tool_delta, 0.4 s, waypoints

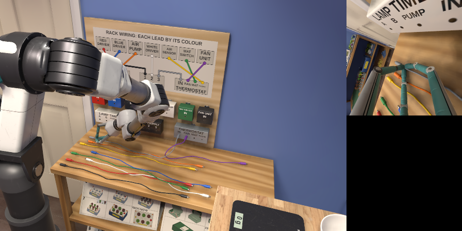R -362 866 1234, -63 67 39, 57 74 -36, 1, tips 0 -5 200, 8 4 200, -7 3 201. Base. Camera 1629, 2 50 87, 100 -4 0

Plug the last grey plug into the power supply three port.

R501483480500500500499t500505499i493497499m508496499 B500500500
